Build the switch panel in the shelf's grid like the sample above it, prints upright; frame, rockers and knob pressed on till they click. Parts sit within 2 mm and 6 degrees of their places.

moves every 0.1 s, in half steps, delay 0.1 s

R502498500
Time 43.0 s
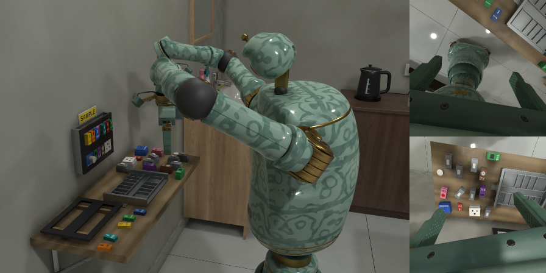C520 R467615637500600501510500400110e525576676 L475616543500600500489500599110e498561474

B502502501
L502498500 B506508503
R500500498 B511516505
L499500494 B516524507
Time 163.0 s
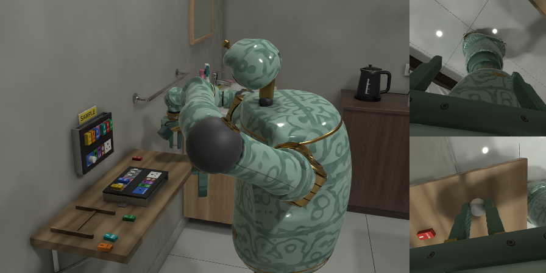C520 R473667668501600502596500473023e544611656 L500616482500600500484500599110e507563410

R470482393
R469494384
R468500378
R468500378
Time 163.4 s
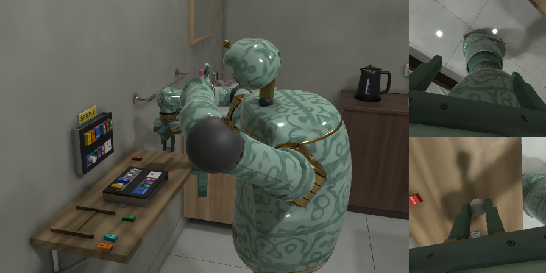C520 R467664646501600502596500474023e539608657 L500616482500600500484500599110e507563410

R470500379
R470500377
R468500378
R468500378
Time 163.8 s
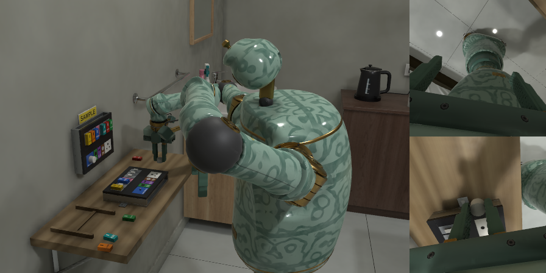C520 R461664620500600502596500474023e524603657 L500616482500600500484500599110e507563410

R468500380e396474473
R468500378e390468457
R468498380
R471500383
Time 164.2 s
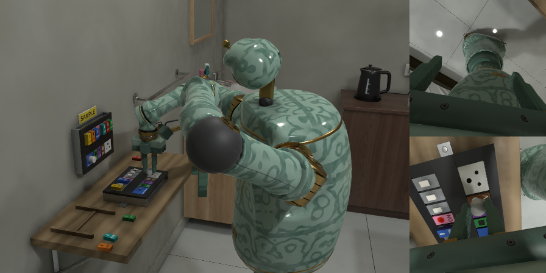C520 R454664595500600502597500474023e503597650 L500616482500600500484500599110e507563410

R474500403
R480500426
R489502457
R497506482
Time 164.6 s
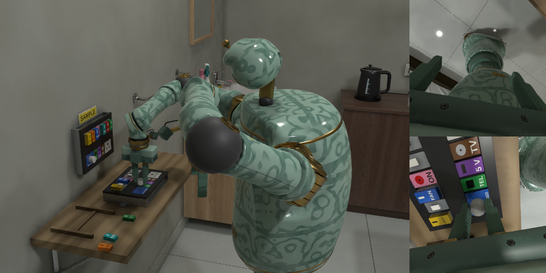C520 R450664577500600501597500474023e485593638 L499616482500600500484500599110e507562410

hold
hold
hold
R500504500
R500510500
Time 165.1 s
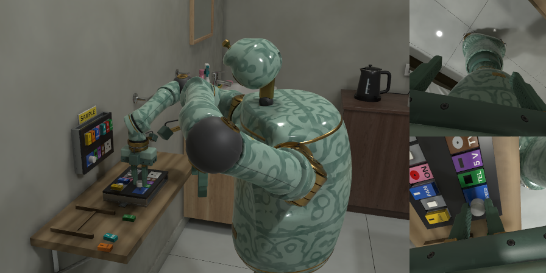C520 R449665576500600501596500474023e483594637 L500616482500600500484500599110e507562410

R500514500
R502516500
R502518500
R502520500
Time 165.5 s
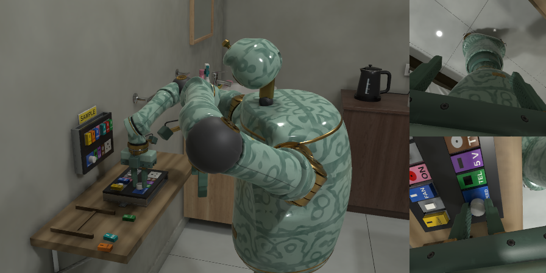C520 R449667575500600501597500474023e483595636 L500616482500600500484500599110e507562410

R500518500
R500520502
R500524502
hold
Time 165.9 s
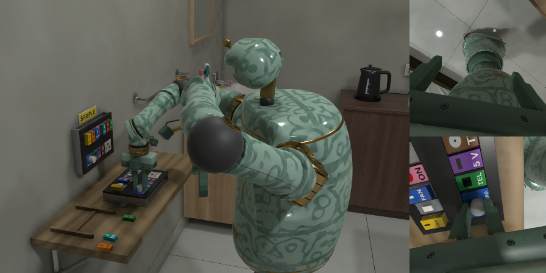C520 R449669575499600501597501474023e482596636 L500616482500600500484500599110e507562410

R500516500
R500508500
R500502500
R500498500
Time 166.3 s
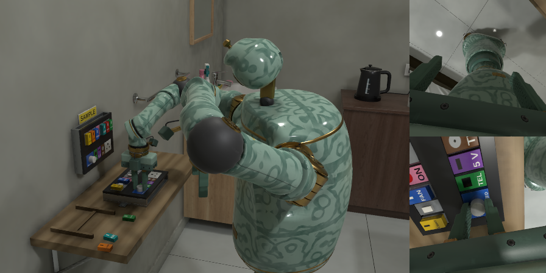C520 R449669576500600501597500474023e482596636 L500616482500600500484500599110e507563410

hold
hold
R500498500500500500510
hold
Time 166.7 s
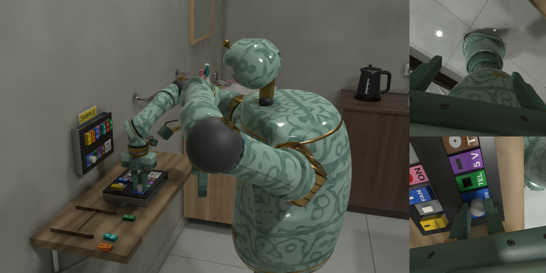C520 R449669576500600501597500474023e482596636 L500616482500600500484500599110e507563410

hold
hold
R502496500
R502484500
